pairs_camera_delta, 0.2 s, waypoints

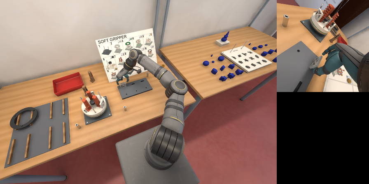R -108 -67 800, 0 60 80, -93 30 -22, 36, tips 13 6 104, 12 73 105, 5 36 62. Base. Camera 662, 0 -59 -80

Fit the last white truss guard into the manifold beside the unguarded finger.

position x=+0 y=+6 z=+6 rotation rx=+0.0 ry=-0.3 rz=-0.3 thumb thumb_x=+0 thumb_y=+0 thumb_z=+0 index index_x=+0 index_y=+0 index_z=+0 middle middle_x=+0 middle_y=+0 middle_z=-1 | base forward=+0 left=+1 turn_left=+0.0
